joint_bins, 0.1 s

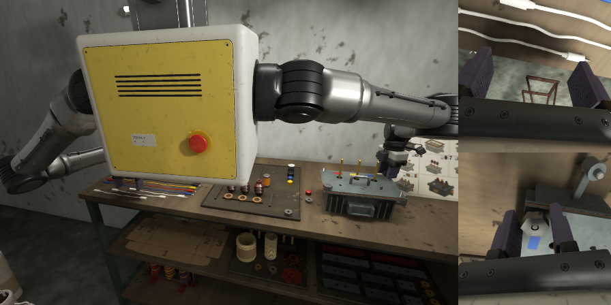R joints 57 70 -78 67 87 -68 -112, 476 -624 125, 0 0 -100, -95 -33 0, 37. L joints -18 54 -3 115 49 -86 21, 311 440 60, 0 0 -100, 0 -100 0, 94. Torso joints 463. Base. Camera -451 -207 573, 90 22 -38, 22 -97 -4

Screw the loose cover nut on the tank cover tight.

128 128 129 128 128 127 113 0 128 128 128 128 128 128 128 255 128 128 128 128
